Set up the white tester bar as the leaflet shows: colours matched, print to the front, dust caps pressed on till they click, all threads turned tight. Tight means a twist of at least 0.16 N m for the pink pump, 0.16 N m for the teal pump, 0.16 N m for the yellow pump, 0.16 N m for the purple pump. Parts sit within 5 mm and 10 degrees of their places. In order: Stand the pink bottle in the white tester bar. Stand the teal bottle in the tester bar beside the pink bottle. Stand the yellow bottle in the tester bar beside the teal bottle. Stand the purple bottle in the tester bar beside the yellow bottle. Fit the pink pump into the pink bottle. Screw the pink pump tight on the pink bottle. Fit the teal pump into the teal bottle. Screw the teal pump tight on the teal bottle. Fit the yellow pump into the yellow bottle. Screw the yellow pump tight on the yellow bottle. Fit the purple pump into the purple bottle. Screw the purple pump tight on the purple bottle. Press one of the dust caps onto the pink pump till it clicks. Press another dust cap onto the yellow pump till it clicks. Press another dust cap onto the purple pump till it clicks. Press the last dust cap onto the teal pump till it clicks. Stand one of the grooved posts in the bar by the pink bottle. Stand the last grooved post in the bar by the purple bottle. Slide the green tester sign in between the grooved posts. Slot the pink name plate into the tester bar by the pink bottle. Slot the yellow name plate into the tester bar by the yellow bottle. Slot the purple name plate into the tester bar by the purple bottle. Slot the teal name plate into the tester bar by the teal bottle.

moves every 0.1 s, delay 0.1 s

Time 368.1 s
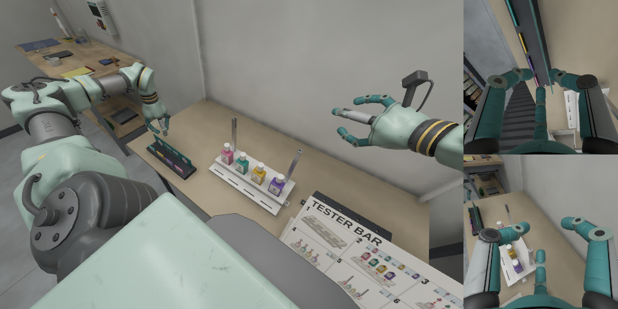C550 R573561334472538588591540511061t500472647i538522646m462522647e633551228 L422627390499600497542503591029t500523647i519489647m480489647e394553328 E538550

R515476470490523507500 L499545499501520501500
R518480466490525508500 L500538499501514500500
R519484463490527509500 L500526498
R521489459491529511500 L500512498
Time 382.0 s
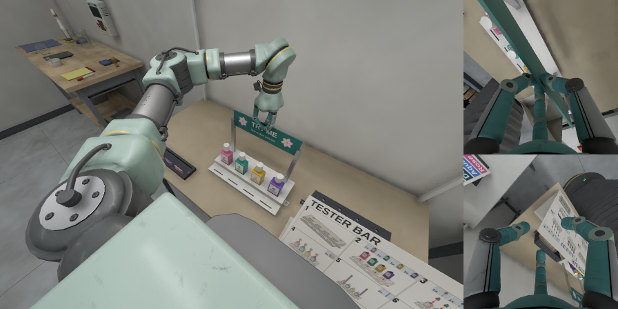C550 R639574220500600500405500531061t500472647i538522646m462522647e625541156 L531602370501600502562498578000t500508646i505495646m495495646e461548358 E538550

hold
hold
L498501500
hold
hold
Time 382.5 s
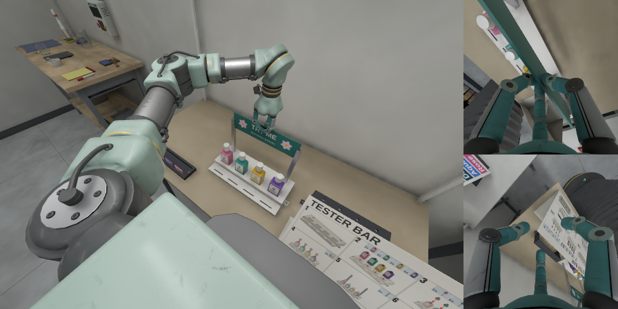C550 R639574220500600500405500531061t500472647i538522646m462522647e625541156 L532605370501600502562498578000t500508646i505495646m495495646e461550359 E538550

Lt500486492i484511488m516511488
Lt500501500i499500500m501500500
Lt500501500i501499500m499499500
Lt500502500i502499500m498499500
Lt500503499i503499499m497499499
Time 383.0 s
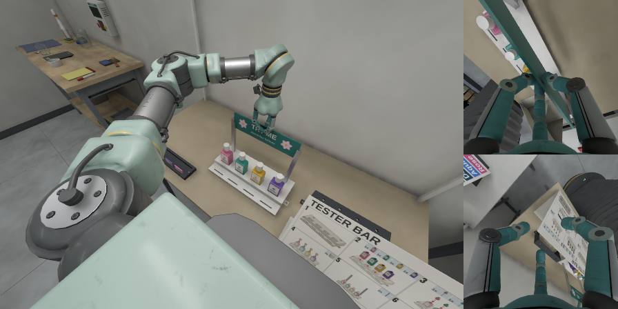C550 R639574220500600500405500531061t500472647i538522646m462522647e625541156 L532605370501600502562498578003t500511647i507494646m494494647e461550359 E538550

Lt500507500i507497500m493497500
Lt500510499i509496500m490496500
Lt500507500i508497501
Lt500503500
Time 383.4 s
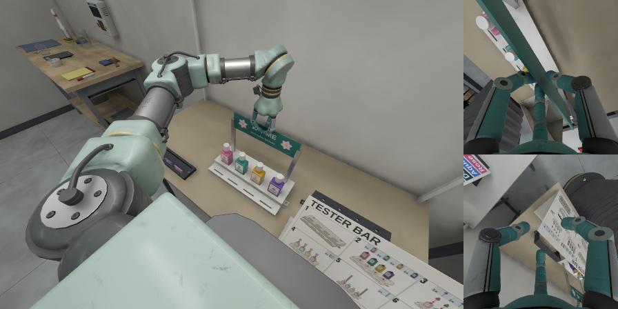C550 R639574220500600499405500531061t500472647i538522646m462522647e625541156 L531605370501600502562498578017t500518647i513491646m487491646e461550358 E538550

hold
hold
Li501500500
hold
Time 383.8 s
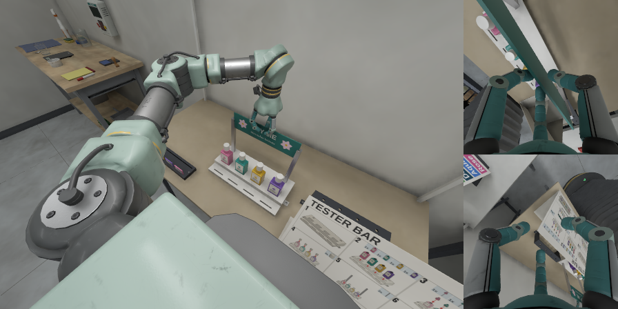C550 R639574220500600500405500531061t500472647i538522646m462522647e625541156 L531605370501600502562498578025t500521647i517490646m483489646e461550358 E538550

hold
hold
L499492499
L498484499
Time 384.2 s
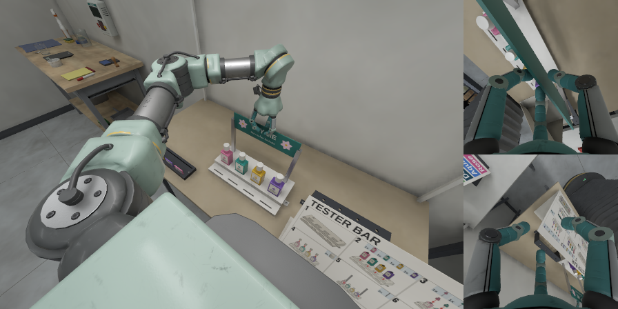C550 R639574220500600500405500531061t500472647i538522646m462522647e625541156 L531605370501600502562498578026t500521647i518490646m483489646e461550358 E538550

L498470499500499500500
L497460499
L495456499500498500500
L493459499500497500500
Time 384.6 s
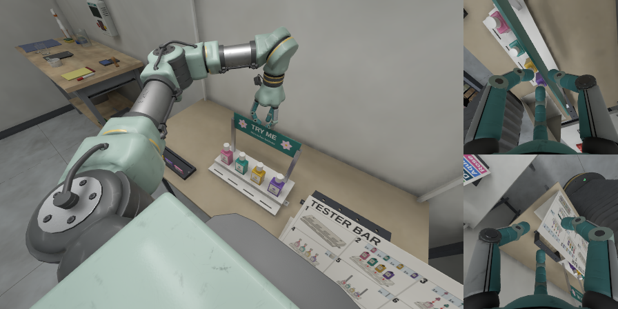C550 R639574220500600499405500531061t500472647i538522646m462522647e625541156 L531594370501600502561498579026t500521647i518490646m482489646e461544358 E538550

L489463499499496500500
L486466498499496500500
L481469498500496500500
L477472497500496500500
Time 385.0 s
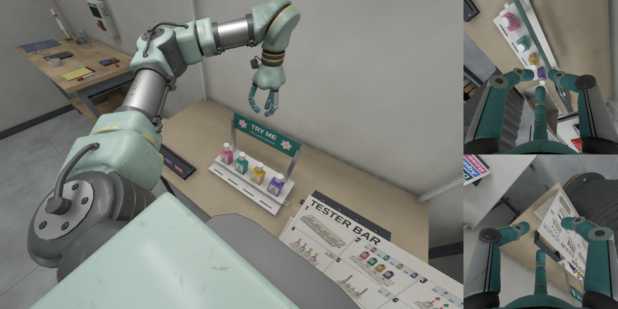C550 R639574220500600500405500531061t500472647i538522646m462522647e625541156 L528581370501600501557498582026t500521647i518490646m482489646e459536357 E538550

L472475497500495500500
L469478496499494500500
L467483496499494500500
L465487496499494501500
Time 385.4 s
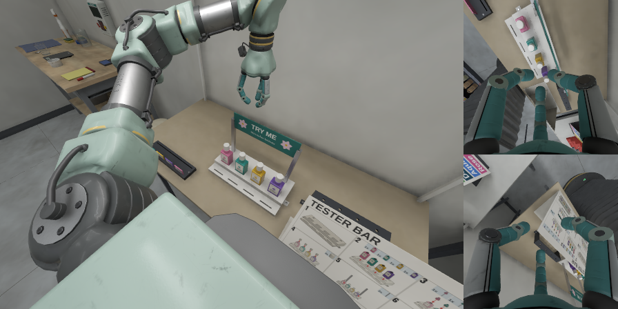C550 R639574220500600500405500531061t500472647i538522646m462522647e625541156 L518572369501600501552498585026t500521647i518490646m482489646e451531356 E538550

L462492496500494501500
L457494495500493501500
L447497494499492500500
L437498493499490500500
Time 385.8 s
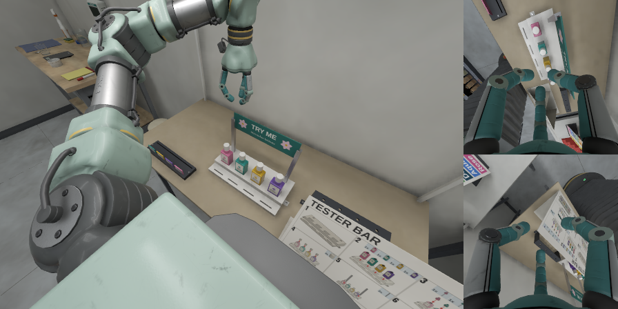C550 R639574220500600500405500531061t500472647i538522646m462522647e625541156 L503569367500600501544499590026t500521647i518490646m482489646e439530353 E538550

L429499492499489500500
L427499492499489501500
L429499492499490501500
L434500492499491501500
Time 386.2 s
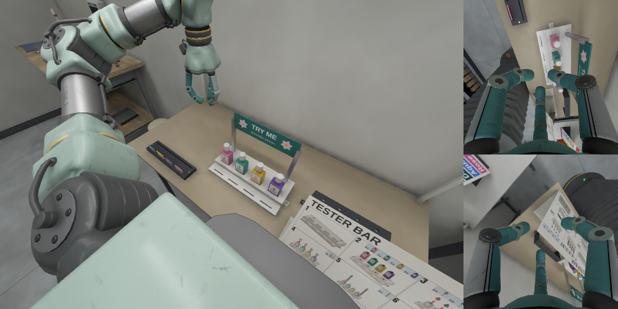C550 R639574220500600500405500531061t500472647i538522646m462522647e626541156 L478569364500600500532500595026t500521647i518490646m482489646e418534345 E538550

L447502493500494501500
L462505495500496501500
L479510497500497501500
L491514499
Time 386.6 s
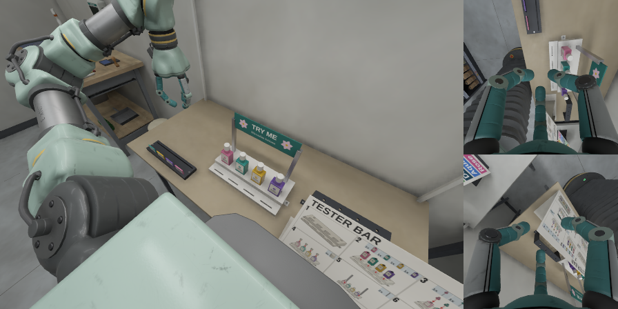C550 R639574220500600500405500531061t500472647i538522646m462522647e626541156 L460570362500600500524500597026t500521647i518490646m482489646e403540336 E538550

L498511499
hold
L500500499500500500500
hold
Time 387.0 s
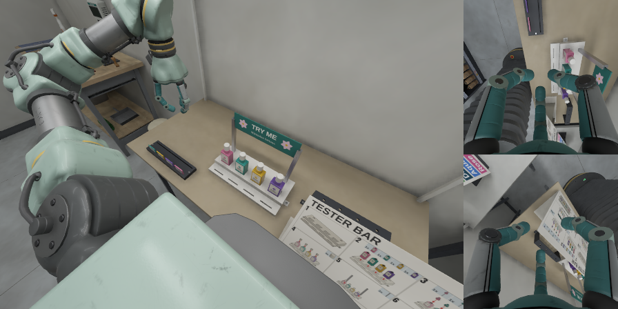C550 R639574220500600499405500531061t500472647i538522646m462522647e626540156 L459574362499600500523500597026t500521647i518490646m482489646e400542335 E538550

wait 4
L500498499
hold
hold
hold
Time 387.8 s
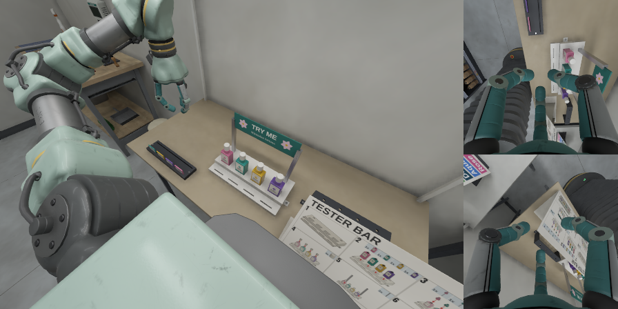C550 R639574220500600499405500531061t500472647i538522646m462522647e626541156 L459574362500600499523501597026t500521647i518490646m482489646e400542335 E538550

B500501501
B498508507
B495521519
B492535533
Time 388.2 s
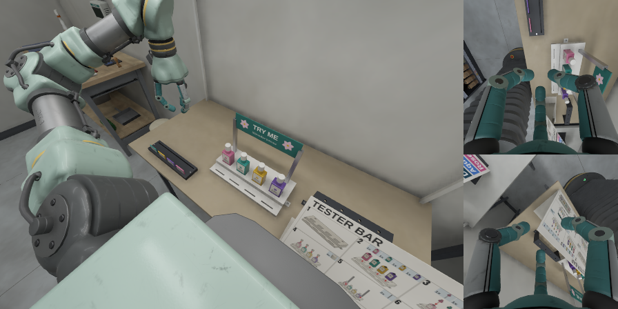C550 R639575220499600500405499531061t500472647i538522646m462522647e624541156 L459574362499600500523501597026t500521647i518490646m482489646e400542336 E538550

B490545543
B488551548
B488552548
L500498497 B489546543
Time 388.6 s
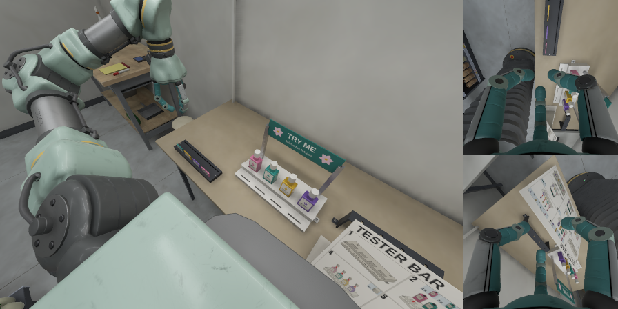C550 R638574221500600499405500531061t500472647i538522646m462522647e627540152 L458575363500600499523501597026t500521647i518490646m482489646e404542334 E538550

B491536533
B495522521
B499510510
B502511512
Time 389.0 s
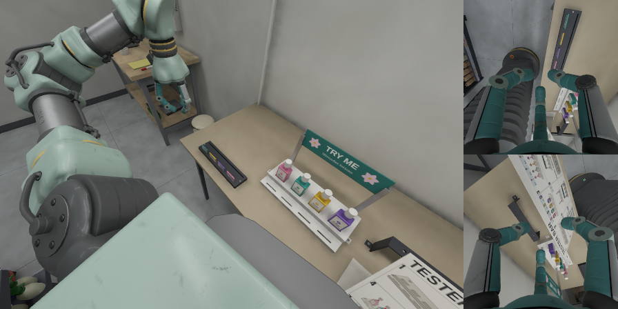C550 R641573219501600499405501531061t500472647i538522646m462522647e629541153 L461574361500600499523500597026t500521647i518490646m482489646e405542334 E538550

B504523523
B506537536
B507547544
B507552548
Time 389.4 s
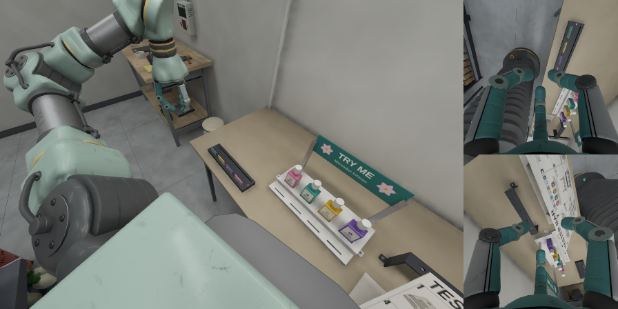C550 R638576222499600500405499531061t500472647i538522646m462522647e622540156 L458573364498600500523500597026t500521647i518490646m482489646e400542338 E538550

B507550547
B506542540
B504531530
B502516516
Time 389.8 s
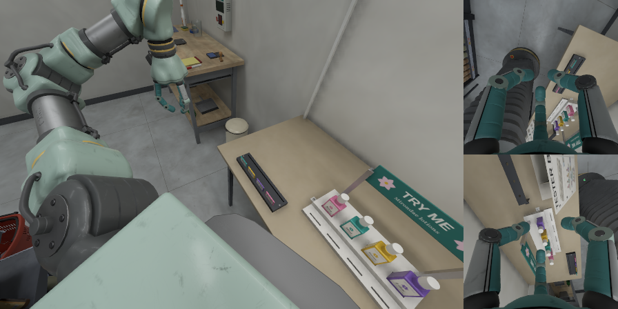C551 R640573219501600498405501531061t500472647i538522646m462522647e629540149 L460575361501600499523501597026t500521647i518490646m482489646e405542331 E538550

B503508510
B509514517
B517528532
B524540545
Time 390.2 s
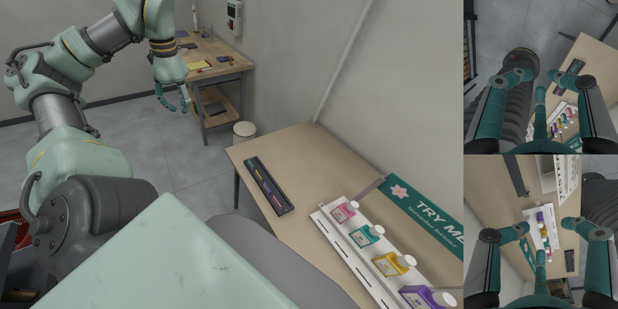C549 R639576221499600501405499532061t500472647i538522646m462522647e623541157 L459572363499600501523499597026t500521647i518490646m482489646e401542339 E538550

B528547552
B528548553
B524542546
B518530534
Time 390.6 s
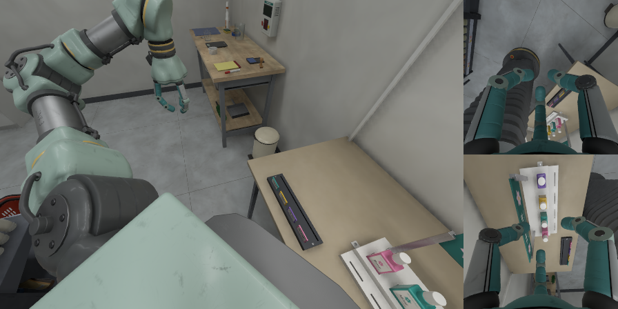C551 R639574220500600498405501531061t500472647i538522646m462522647e626539149 L458576362500600498523502597026t500521647i518490646m482489646e403542331 E538550

B509515518
hold
hold
hold
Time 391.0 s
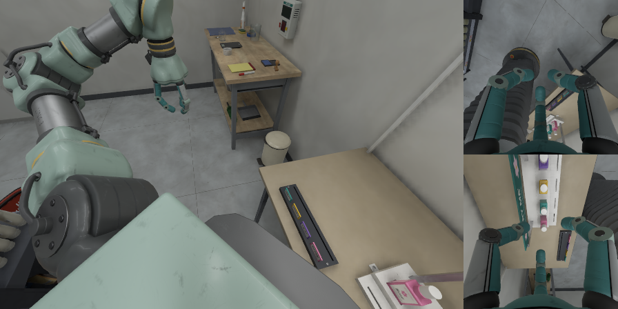C550 R640574218500600500405500532061t500472647i538522646m462522647e626542153 L460574360500600500523500597026t500521647i518490646m482489646e401542334 E538550

hold
hold
hold
hold
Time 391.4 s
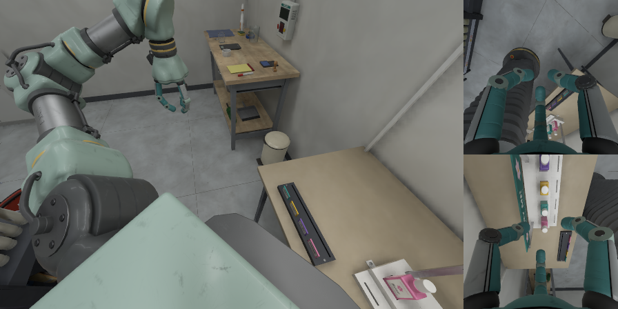C550 R639574221500600499405500531061t500472647i538522646m462522647e626540156 L459574363499600499523501597026t500521647i518490646m482489646e400542335 E538550

hold
hold
hold
hold
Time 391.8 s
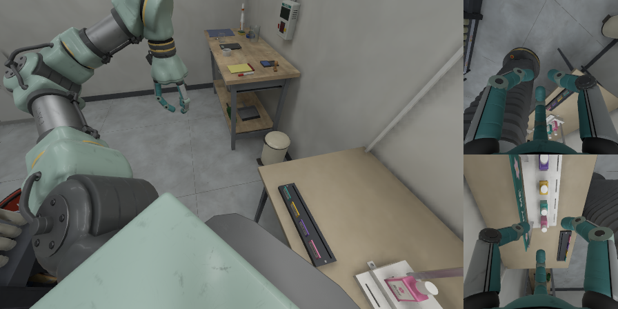C550 R639574220500600500405500531061t500472647i538522646m462522647e626541156 L459574362500600500523500597026t500521647i518490646m482489646e400542335 E538550

E497500
E482501
E457501
E425502
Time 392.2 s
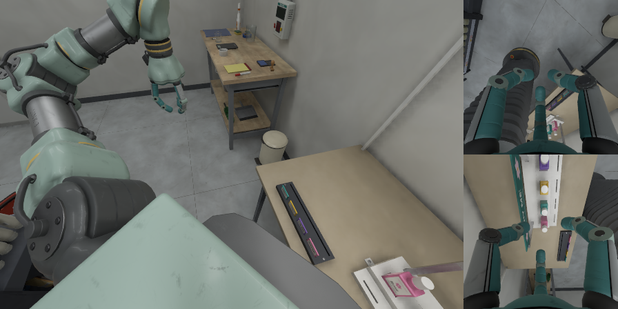C550 R640574225500600499404500528061t500472647i538522646m462522647e628540160 L455574361500600499519501598026t500521647i518490646m482489646e397542331 E536550

E394502
E368503
E349503
E338503
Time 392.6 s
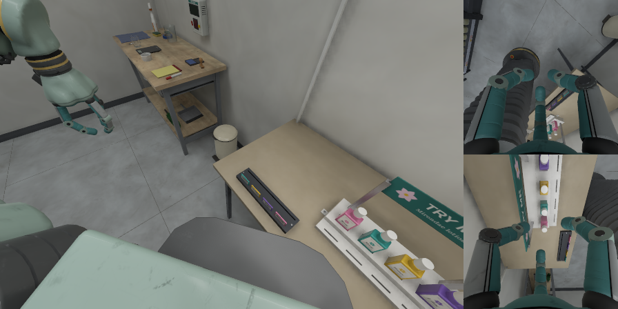C551 R628574285500600500401500484061t500472647i538522646m462522647e646540222 L403574328500600499475501597026t500521647i518490646m482489646e363542277 E511550

E337503
E344503
E361503
E385503
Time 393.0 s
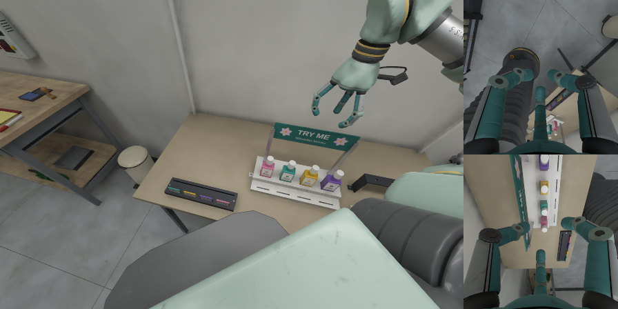C551 R565574353500600500433500425061t500472647i538522646m462522647e619540315 L363574245500600499420501560026t500521647i518490646m482489646e365542180 E472551

E416502
E450501
hold
hold
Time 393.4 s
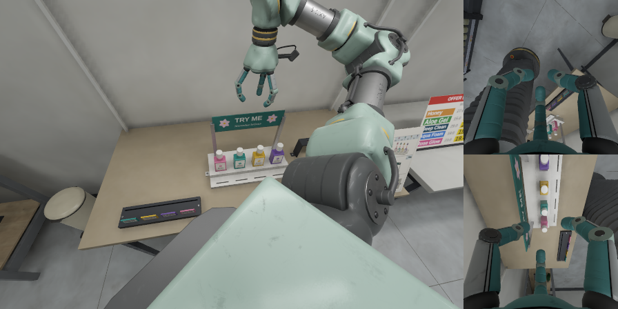C552 R519574368500600500463500407061t500472647i538522646m462522647e582540351 L367574196500600500404501528026t500521647i518490646m482489646e391541136 E452552

hold
hold
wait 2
R496503494500496500500t500504500i497498500m504498500
R490509487500490500500t500505500i490494500m511494500
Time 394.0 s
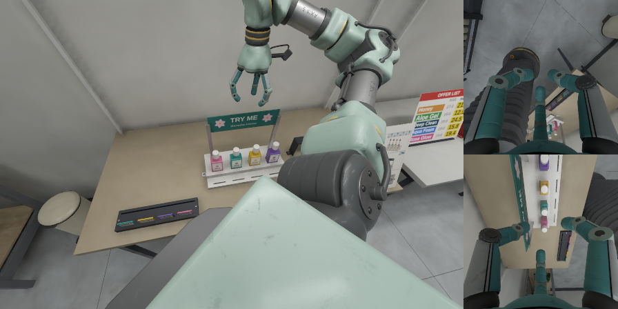C552 R517574368501600500465500406061t500472647i538522646m462522647e580540352 L367574194501600500404501527026t500521647i518490646m482489646e392541134 E451552

R479518477500479500500t500505500i490494500m511494500
R471525470500470500500t500505500i490494500m511493500
R466529465500461500500i490494500m511493500
R465530464500455501500i490494500m505497500
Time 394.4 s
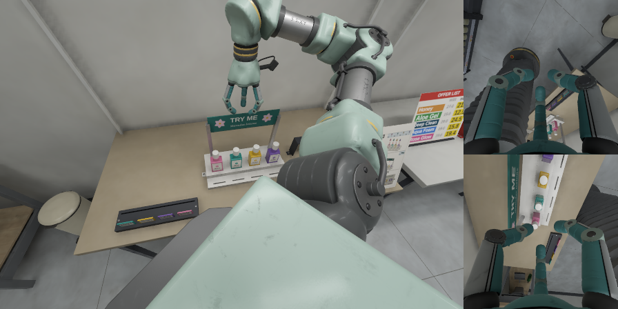C552 R508581360501600500493500400038t500479647i526515647m475514647e576539354 L367574194500600500404501527026t500521647i518490646m482489646e392541134 E451552

R467529465499452501500i496497500m506497499
R469528467499452501500i496497500e468493512
R471526469499452501500t500503499i497498499m505497498
R472525470500451501500t500500499i497499500m502499500
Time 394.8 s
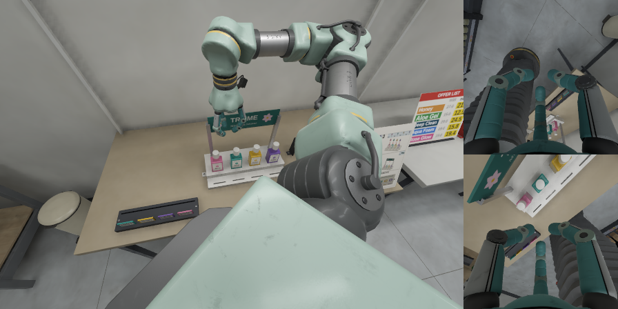C552 R496592348501600500551500414026t500480647i519511647m482511646e566537359 L367574194501600500404501527026t500521647i518490646m482489646e393541134 E451552

R473524471500451501500t500499500
R473523472500451501500
R474522473499452500500
R474522473499452500500
